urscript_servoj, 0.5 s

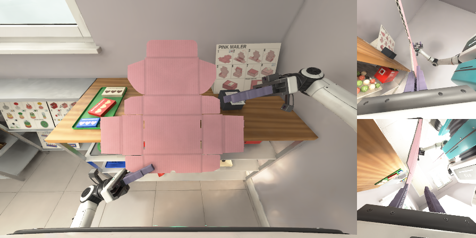R joints 60 55 -56 75 151 -86 136, 474 -182 1098, -16 97 -18, -76 -1 64, 55. L joints -20 5 12 91 120 -90 -64, 316 106 894, 30 -89 34, -75 -1 66, 3. Torso joints 388. Base. Head 0 48. Camera 149 0 1355, 67 0 -74, 0 -100 0
servoj([1.0542, 0.9666, -0.9712, 1.3148, 2.6337, -1.5039, 2.3795]) # right
rq_move(145) # right
servoj([-0.3475, 0.0943, 0.2012, 1.5897, 2.0970, -1.5624, -1.1223]) # left
rq_move(249) # left
set_torso([0.388])
set_base([0.000, 0.000, 0.0000])
set_head([-0.0011, 0.8385])

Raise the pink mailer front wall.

servoj([1.0268, 0.9605, -0.9259, 1.3078, 2.6116, -1.5248, 2.3902]) # right
servoj([-0.3311, 0.0781, 0.1985, 1.5710, 2.1053, -1.6100, -1.2184]) # left
rq_move(255) # left
set_torso([0.389])
set_base([0.000, 0.000, 0.0001])
set_head([-0.0015, 0.8375])
